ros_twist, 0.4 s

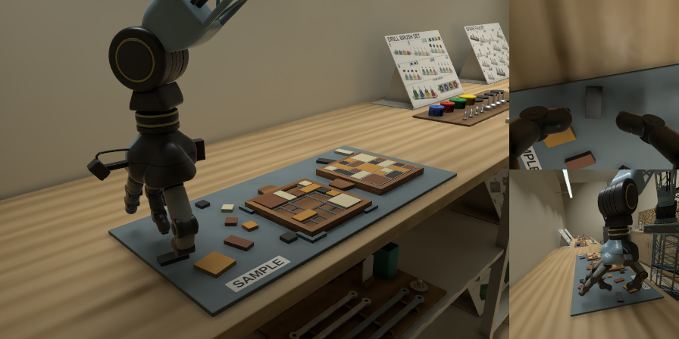R 808 307 45, 0 0 -100, 87 -49 0, 47, tips 0 -36 158, 30 125 157, 0 34 161, -30 124 157. Camera 378 738 376, 50 -79 -35, -85 -52 -3

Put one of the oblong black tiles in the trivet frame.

twist: {linear: {x: -0.003, y: -0.002, z: -0.038}, angular: {x: 0.00, y: 0.00, z: 0.00}}
gripper: {position: 0.035}
thumb: {thumb_x: 0.000, thumb_y: 0.018, thumb_z: 0.000}
index: {index_x: 0.000, index_y: 0.000, index_z: 0.000}
middle: {middle_x: 0.000, middle_y: -0.021, middle_z: 0.000}
ring: {ring_x: 0.000, ring_y: 0.000, ring_z: 0.000}
